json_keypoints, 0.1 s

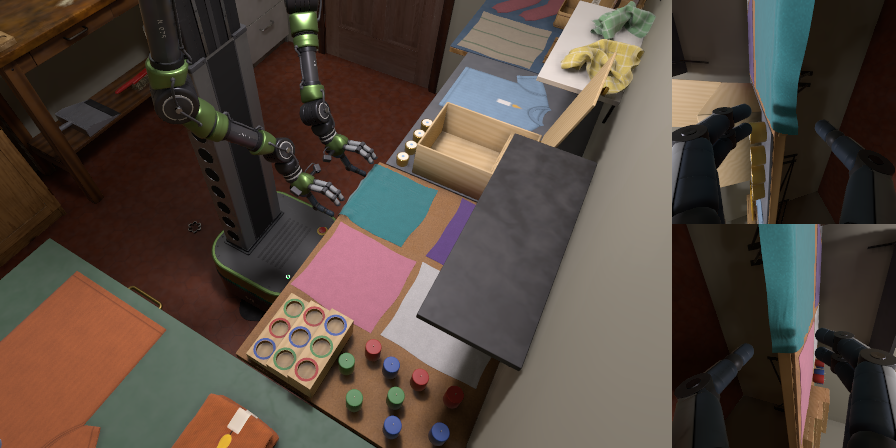R 349 -96 817, 94 -1 -33, 33 1 94, 68, tips 0 -43 146, 12 42 147, -12 42 147. L 354 102 818, 95 1 -32, -32 1 -95, 70, tips 0 44 145, 12 -44 147, -12 -43 147. Base. Camera 805 -830 1909, -31 50 -81, 86 51 -1
{"right": {"points": [236.1, -94.8, 856.3, 335.1, -96.0, 775.5, 363.9, -95.4, 858.5], "thumb": [0.0, -42.9, 145.7], "index": [11.5, 42.1, 146.5], "middle": [-11.5, 42.1, 146.7]}, "left": {"points": [240.7, 101.0, 856.6, 340.0, 102.1, 775.5, 368.9, 101.6, 860.9], "thumb": [0.0, 43.8, 145.3], "index": [11.5, -43.6, 146.7], "middle": [-11.5, -43.4, 146.6]}, "base": [0.0, 0.0, 0.000]}

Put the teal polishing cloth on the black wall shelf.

{"right": {"points": [236.0, -95.4, 842.0, 346.1, -96.6, 776.7, 362.0, -96.0, 864.6], "thumb": [0.0, -44.2, 145.9], "index": [11.5, 43.1, 146.6], "middle": [-11.5, 42.7, 146.7]}, "left": {"points": [239.0, 101.1, 843.0, 349.1, 101.8, 777.2, 365.1, 101.8, 866.3], "thumb": [0.0, 44.1, 145.3], "index": [11.5, -43.4, 146.7], "middle": [-11.5, -43.5, 146.5]}, "base": [-0.1, 0.1, 0.000]}
